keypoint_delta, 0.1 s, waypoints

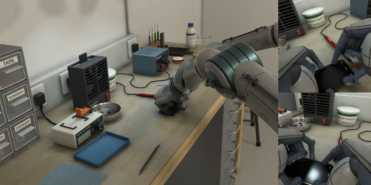R 104 520 1097, -28 82 -50, -87 0 49, 17, tips 16 21 121, 17 75 123, 7 33 71, -8 29 64, -17 31 57. L 86 530 1062, 21 91 36, 87 -1 -50, 24, tips 16 -17 110, 17 -79 109, 7 -33 70, -8 -29 64, -17 -31 57. Camera 538, -2 40 92, 100 6 0

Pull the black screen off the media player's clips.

R499504502489499505514499491t501514496i500486498m500500501r499500500l501500500 L504501506478506496506506480t506466484i505535482m500500500r500500500l501500500
